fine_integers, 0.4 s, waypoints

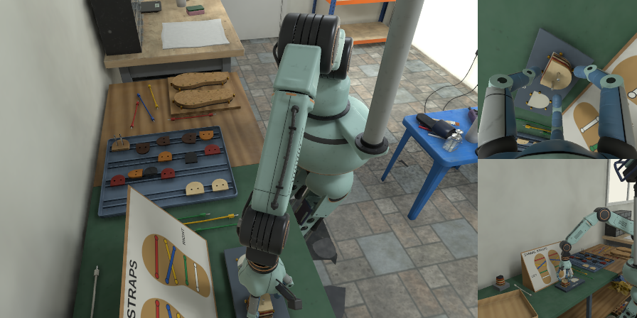R 334 503 71, -1 3 -100, 100 -8 -1, 60, tips 0 -38 147, 33 19 147, -33 19 147. Base. Camera 460 800 797, -18 -70 -69, -97 24 0
33359,50314,7098,-22832,-21166,-188,5973,0,-3750,14691,3318,1886,14666,-3301,1868,14666,0,0,0

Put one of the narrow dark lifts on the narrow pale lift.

33915,48049,12276,-22834,-21166,-165,5945,0,-3735,14691,3305,1866,14664,-3201,1868,14666,-48,-5,0
